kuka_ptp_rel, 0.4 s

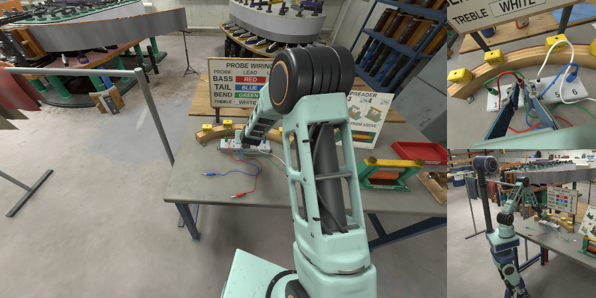R joints -30 43 -1 110 17 -18 -10, 618 294 97, 66 26 -71, 36 -93 0, 15. Torso joints 436. Base. Camera -7 162 710, 62 24 -74, 35 -94 0

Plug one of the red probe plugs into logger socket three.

PTP_REL {A1 0.35, A2 2.67, A3 0.38, A4 -1.04, A5 -0.32, A6 -0.58, A7 0.21}
GRIP(0.0)
